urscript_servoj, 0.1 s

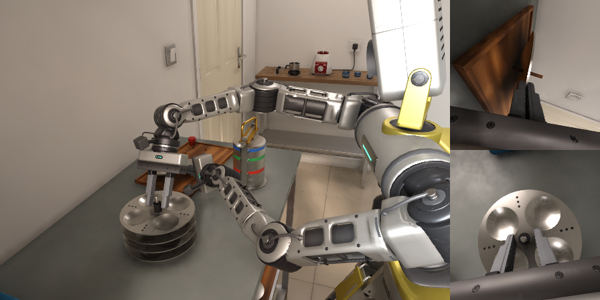R joints 97 15 -97 60 -62 66 -41, 575 12 128, 7 50 -86, 99 -15 0, 31. L joints 53 -17 -64 55 3 -25 -52, 569 -270 64, 67 -69 -27, 19 -19 96, 2. Torso joints 383. Base. Camera 302 654 581, 15 -89 -43, -99 -15 -2
servoj([1.6910, 0.2593, -1.6865, 1.0457, -1.0864, 1.1453, -0.7225]) # right
rq_move(183) # right
servoj([0.9211, -0.2937, -1.1235, 0.9561, 0.0594, -0.4433, -0.9012]) # left
rq_move(250) # left
set_torso([0.383])
set_base([0.000, 0.000, 0.0000])

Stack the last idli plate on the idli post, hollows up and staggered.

servoj([1.6909, 0.2601, -1.6865, 1.0483, -1.0868, 1.1445, -0.7210]) # right
rq_move(175) # right
servoj([0.9198, -0.2936, -1.1221, 0.9566, 0.0562, -0.4416, -0.9000]) # left
rq_move(255) # left
set_base([0.000, 0.000, 0.0001])
